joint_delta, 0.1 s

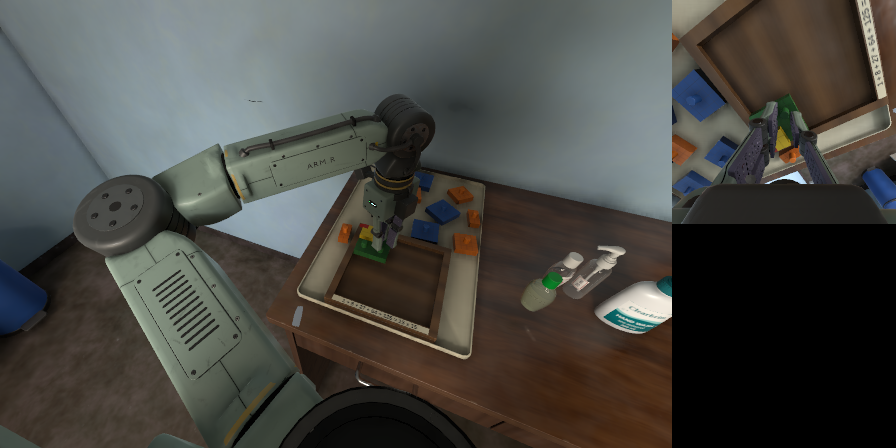R joints -71 98 77 121 -104 -97 70, 622 66 70, 0 0 -100, -85 53 0, 17. Torso joints 567. Base. Camera 231 27 517, 65 23 -73, 34 -94 0

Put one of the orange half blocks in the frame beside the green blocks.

R535514502472492502491506 B500500500
